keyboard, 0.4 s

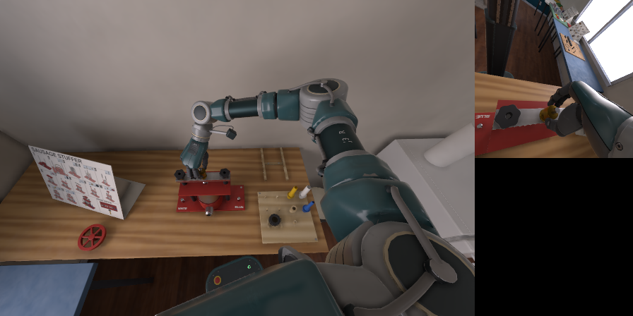R -135 552 311, 0 100 -1, -48 -1 -88, 22, tips 14 26 124, 24 63 126, 6 64 126, -10 43 56, -22 42 51. Base. Camera 839, 0 83 56, 100 0 0

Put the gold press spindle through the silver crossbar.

> f1 w2 e37 x15 thumb 0 -1 1 middle 0 1 0
